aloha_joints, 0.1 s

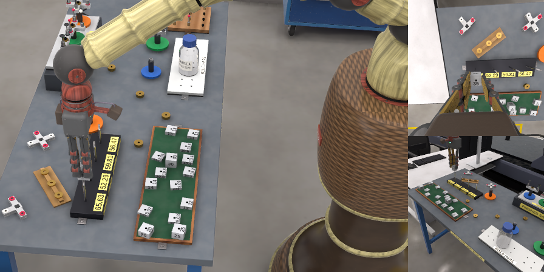R joints -19 59 5 55 0 61 21, 787 266 140, 0 1 -100, -4 -100 -1, 27. Torso joints 212. Camera 529 1379 1231, -1 -75 -66, -100 -3 4
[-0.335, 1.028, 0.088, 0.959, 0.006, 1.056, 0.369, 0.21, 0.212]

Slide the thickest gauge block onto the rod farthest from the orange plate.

[-0.335, 1.047, 0.085, 0.940, 0.005, 1.054, 0.370, 0.14, 0.212]
